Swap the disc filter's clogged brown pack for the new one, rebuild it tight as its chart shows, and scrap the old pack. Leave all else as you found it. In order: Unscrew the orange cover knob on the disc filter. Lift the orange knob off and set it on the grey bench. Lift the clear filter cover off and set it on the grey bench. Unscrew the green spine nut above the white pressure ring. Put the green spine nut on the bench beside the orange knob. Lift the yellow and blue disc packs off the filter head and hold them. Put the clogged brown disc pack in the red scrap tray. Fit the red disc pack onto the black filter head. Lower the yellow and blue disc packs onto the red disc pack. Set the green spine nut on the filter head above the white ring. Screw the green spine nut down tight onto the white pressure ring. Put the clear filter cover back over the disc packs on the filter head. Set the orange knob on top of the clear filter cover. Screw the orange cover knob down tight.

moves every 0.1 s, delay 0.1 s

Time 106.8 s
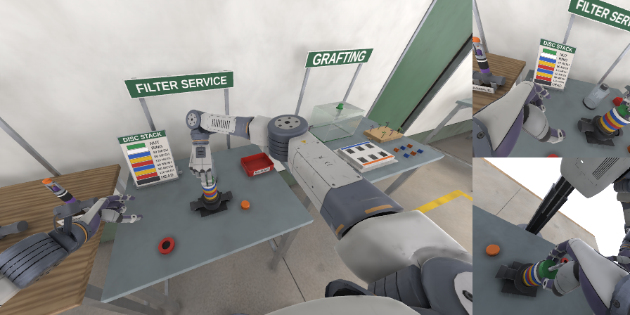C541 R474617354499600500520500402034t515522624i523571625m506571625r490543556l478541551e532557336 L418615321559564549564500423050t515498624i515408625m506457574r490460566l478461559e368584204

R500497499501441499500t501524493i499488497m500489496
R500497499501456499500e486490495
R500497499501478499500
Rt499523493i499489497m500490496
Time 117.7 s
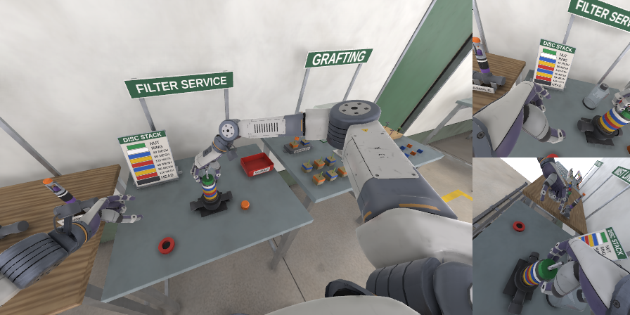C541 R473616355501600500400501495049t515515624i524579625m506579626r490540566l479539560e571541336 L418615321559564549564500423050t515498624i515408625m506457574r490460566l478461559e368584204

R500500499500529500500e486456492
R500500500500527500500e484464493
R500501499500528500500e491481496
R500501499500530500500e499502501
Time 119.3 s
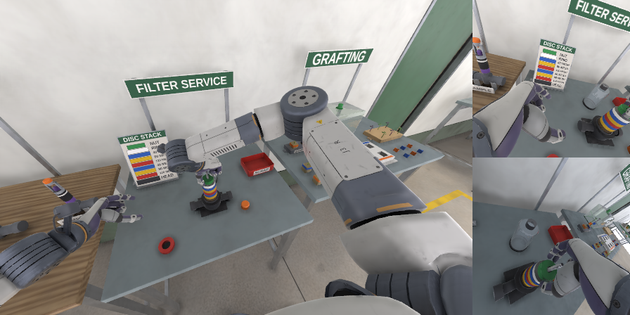C541 R473617355499600501557500582049t515515624i524579625m506579626r490540566l479539560e538542336 L418615321559564549564500423050t515498624i515408625m506457574r490460566l478461559e368584204

R500501500499560500500e464503490
R500500500500558500500e466495489
R499499500500542499500
R500499500500521499500
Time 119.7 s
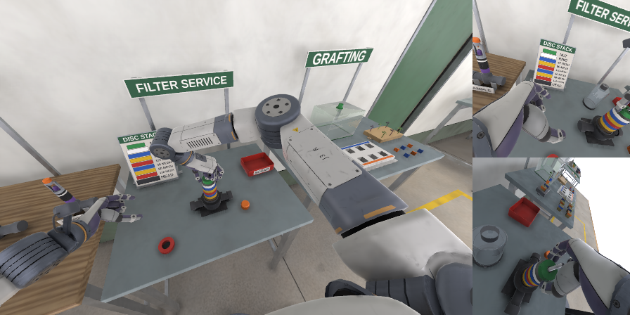C541 R474617354500600500598500519049t515515624i524579625m506579626r490540566l479539560e525545333 L418615321559564549564500423050t515498624i515408625m506457574r490460566l478461559e368584204

hold
hold
R500500500
Rt500510500i500490500m500490500
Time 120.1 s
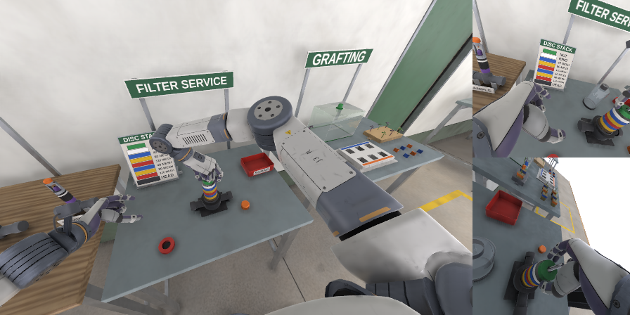C541 R474617354500600500600500500049t515515624i524579625m506579626r490540566l479539560e522546332 L418615321559564549564500423050t515498624i515408625m506457574r490460566l478461559e368584204

R499500500500496501500t500506499i500497499m500497499
R500500500500491501500t500502500i500498500m500498500e503492500
R501500501500483500500t500503499i500498499m500498499
R501499500500473500500t501517497i499490499m500490498r500500498l500501498
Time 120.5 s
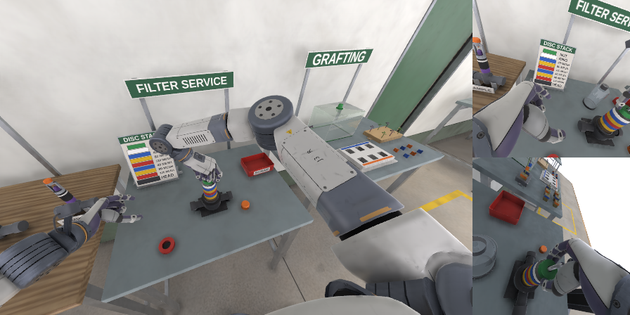C541 R473617354500600500600500505040t515519624i524574625m506574625r490540566l479539560e523545332 L418615321559564549564500423050t515498624i515408625m506457574r490460566l478461559e368584204

R500500500500458500500t502530492i499483497m500484495r500500497l500500497
R500499500500447500500t502534489i498483496m500483494l501500497e525480504
R500499500500441500500r500500497l501500497
R501499500500440500500t503534488i498482495m499483494r500500497
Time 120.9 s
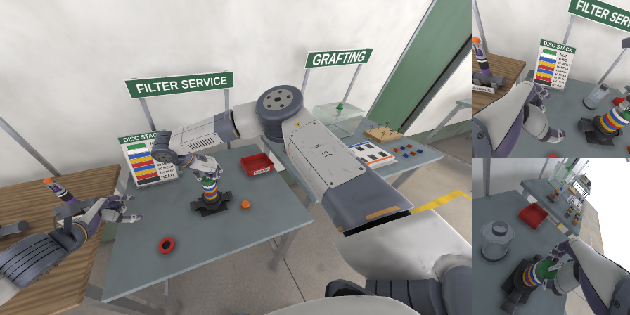C541 R473617355500600500586500551034t516522624i524571625m506571625r491540563l479539557e528539333 L418615321559564549564500423050t515498624i515408625m506457574r490460566l478461559e368584204

R501499500500441500500i498483495l500500498e546494508
R500499500500440500500t502531490i498484496m500484495r500500497l500500498
R500499500500440501500t501529491i498485496m500486495l500500498e553496504
R500499500500440501500t501526492i499486497m501487496r499500497l500501498
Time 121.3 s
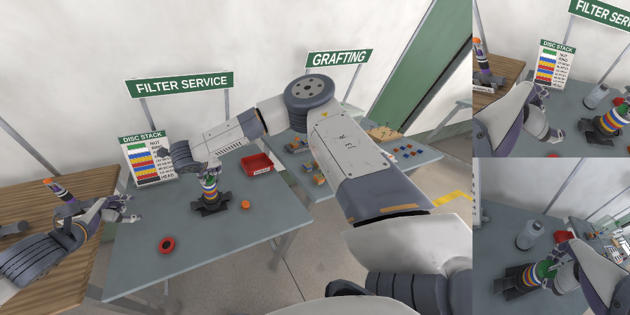C541 R474617355500600500525500597034t516522624i524571625m505571625r491540560l479539555e543536336 L418615321559564549564500423050t515498624i515408625m506457574r490460566l478461559e368584204

R500499500500440500500t501524493i499487497m500488496r499501498l500501498e553497498
R500499500500442500500t501522494i498488497m500489496
R500499500500448500500t501521495m500489497r500501499l500501499e536497495
R501499499499453500500t501520495r500501499l500501499
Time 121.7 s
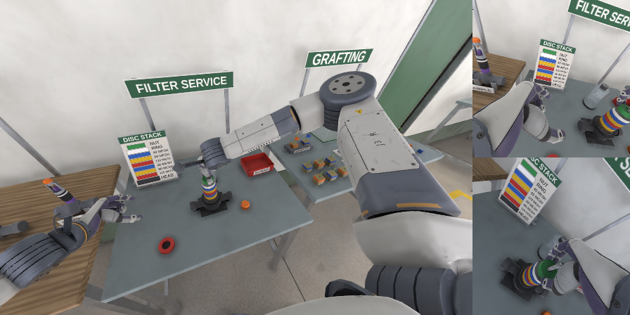C541 R473617354501600500449500586034t516522624i524571625m506571625r490540558l479540552e562534335 L418615321559564549564500423050t515498624i515408625m506457574r490460566l478461559e368584204

R501499499499459500500i499488497
R501499499499464501500r500501499l500501499
R500499500499468501500t501521494i499487497m500488496r500502499e509508500
R500499500499470500500t501522494m500487496e511528504
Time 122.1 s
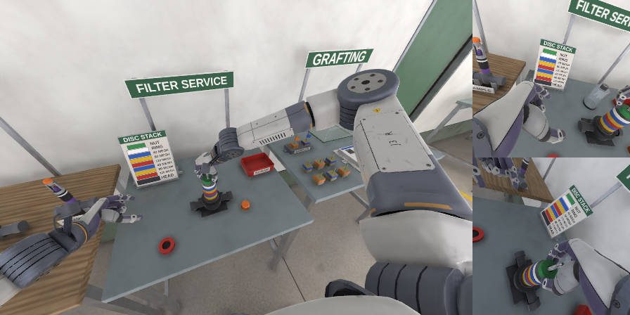C541 R474617354501600500411501545035t515522624i524572625m506572626r490541557l478541551e570533334 L418616321559564549564500423050t515498624i515408625m506457574r490460566l478461559e368584204

R500499500499467500500i498487497e514548506
R500498499499463500500t501523494e511559506
R500498499499461500500e501558505
R501498500500455500500e485552505
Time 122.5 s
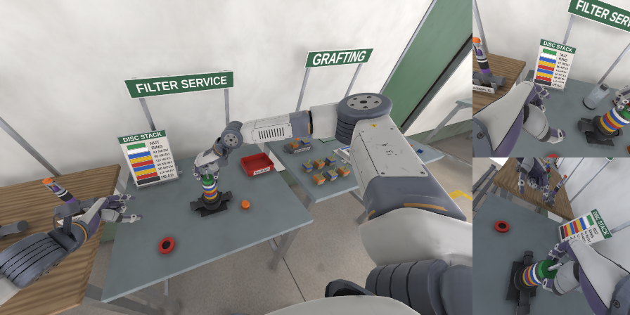C541 R473616354501600500400501504034t515522624i524571625m506571626r490543556l478542551e574547336 L418615321559564549564500423050t515498624i515408625m506457574r490460566l478461559e368584204

R501498500500447500500
R501498500500441500500
R500498499500440500500
R500498499500455500500e456502503
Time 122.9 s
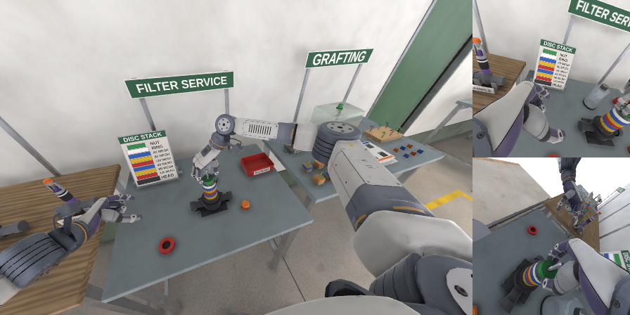C541 R474617355500600500418500443034t515522624i523572625m505572626r490543556l478542551e565563338 L418615321559564549564500423050t515498624i515408625m506457574r490460566l478461559e368584204

R500498499500476500500
hold
hold
Rt502522494m500488496
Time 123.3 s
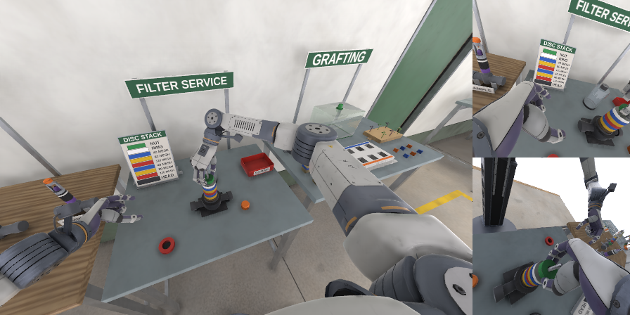C541 R473616354500600500447500415034t515522624i524571625m505571626r490543556l478542551e554564338 L418616321559564549564500423050t515498624i515408625m506457574r490460566l478461559e368584204

hold
R500498500
R500496500
hold
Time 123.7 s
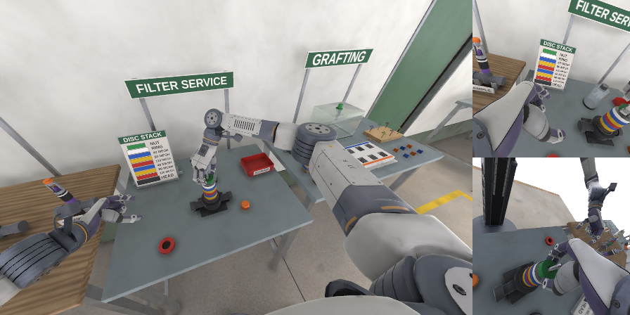C541 R473616354500600500447500415034t515522624i524571625m505571625r490543556l478542551e553564338 L418616321559564549564500423050t515498624i515408625m506457574r490460566l478461559e368584204

hold
hold
R500493500500504500500 L505503503
R500486500500508500500t502520495i499489497m501489496 L512508506501500499500
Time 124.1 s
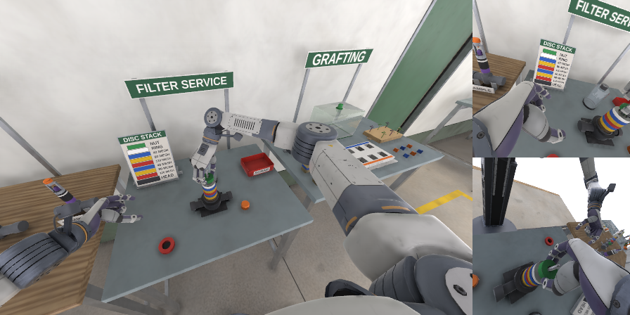C541 R473615354500600500446500416034t515522624i524571625m505571625r490543556l478542551e553563338 L418616321559564549564500423050t515498624i515408625m506457574r490460566l478461559e368584204

R500475500500514500500t502519495 L525515512
R501470500500519500500t502518496i499489498m500490497e520483500 L535522517501500498500
R501465500500521500500i499490498m500491497e522479500 L544526522502500498500
R502466501500521500500i498491498 L546528524502499498500
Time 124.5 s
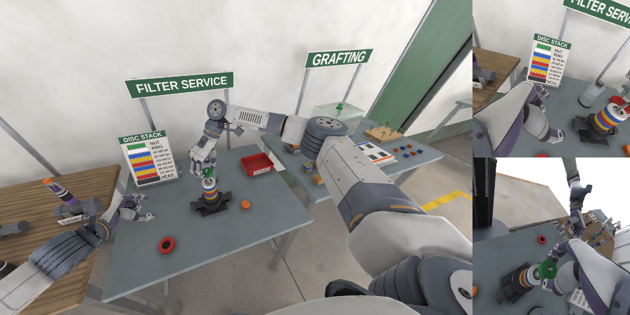C541 R473605355500600500431501428035t515521624i524571625m506571625r490543556l478542551e558559339 L428621326560563550564500423050t515498624i515408625m506457574r490460566l478461559e372594210

R506471502500521500500t502518496 L548529524502500498500
R513477505500521501500 L547529524502500498500e539543528
R524487508500521501500 L546529523502500498500e540537525
R534495512500521500500 L542525521502499498500e538531522
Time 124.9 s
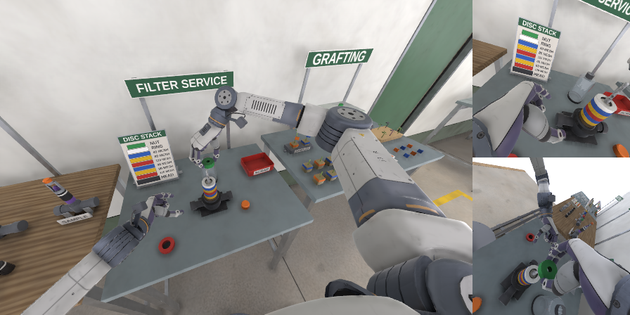C541 R477595356500600500414500449035t516521624i523571625m506571625r490543556l478542551e568553338 L446632335562559551564500423050t515498624i515408625m506457574r490460566l478461559e385613221

R540501513500522500500 L532519516e531523515
R541501514500522500500 L522513510501500499500e521515510
R541502514500521500500 L510506505
R541503514500521500500 L503503502
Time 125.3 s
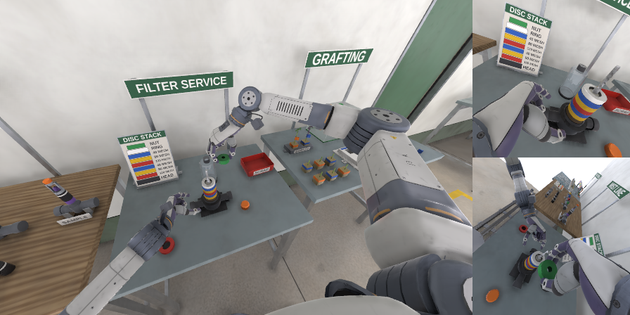C541 R491595361500600500403500476035t516521624i523571625m506571625r490543556l478542551e583551333 L457639341563558552564500423050t515498624i515408625m506457574r490460566l478461559e397623228

R541503514500521500500 L500500501
R541503514500521500500e534497480
R540504514500521500500
R538506513500521500500
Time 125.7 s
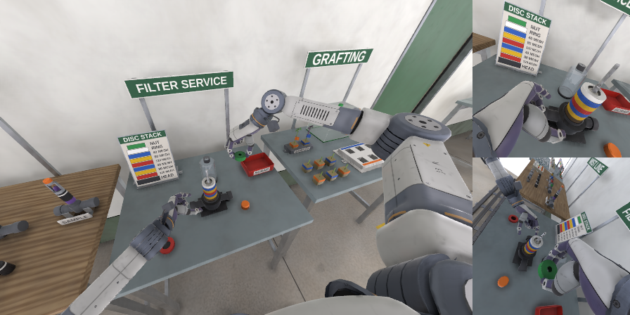C541 R506596366500600500400500503035t516521624i523571625m506571625r490543556l478542551e598552326 L458639341563557552564500423050t515498624i515408625m506457574r490460566l478461559e398623228

R533511511500521500500
R528517509500521499500
R523523508500521499500
R518528507500521500500
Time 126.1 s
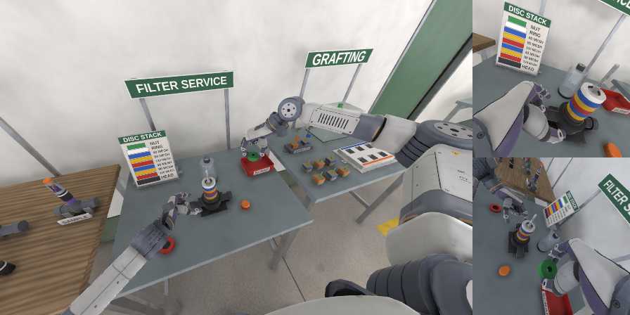C541 R519601370500600500405500531035t516521624i523571625m506571625r490543556l478542551e608552319 L458639341563557552564500423050t515498624i515408625m506457574r490460566l478461559e398623228

R512535504500521500500
R507541503500522500500
R503546501500522500500e501507500
R501548500500521500500
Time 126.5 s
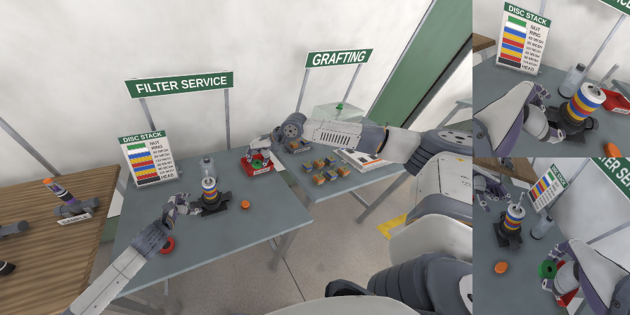C541 R523614372500600500417501556035t516521624i523571625m506571625r490543556l478542551e612555315 L458639341563557552564500423050t515498624i515408625m506457574r490460566l478461559e398623228

R499548500500521500500
R499549499500521500500 L500500500
R500549500501522500500
R500548500501522500500
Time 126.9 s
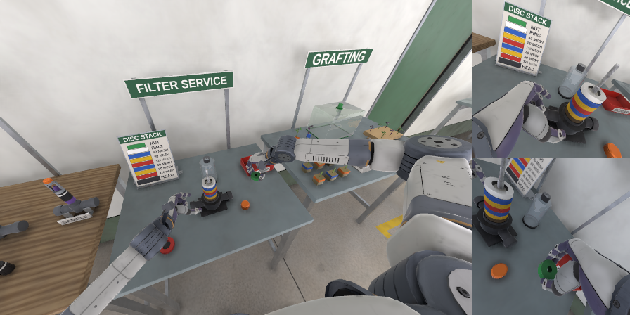C541 R523633372500600499435501576035t516521624i523571625m506571625r490543556l478542551e610560317 L458639341563557552564500423050t515498624i515408625m506457574r490460566l478461559e398623228

R500548500501522500500
R500546501500521500500e485525508
R500536501500516500500e488519506
R500525500500512500500e488513506
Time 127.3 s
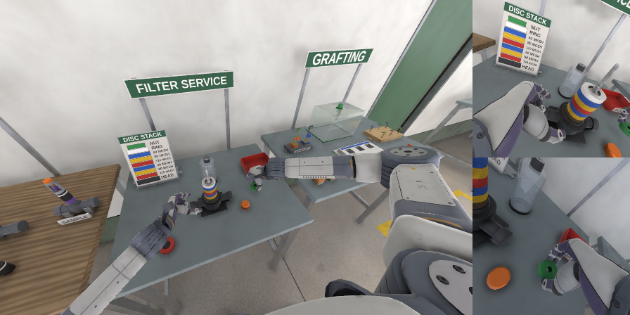C541 R523651372500600499459501591035t516521624i523571625m506571625r490543556l478542551e605569320 L458639341563557552564500423050t515498624i515408625m506457574r490460566l478461559e398623228

R500513500
hold
hold
hold
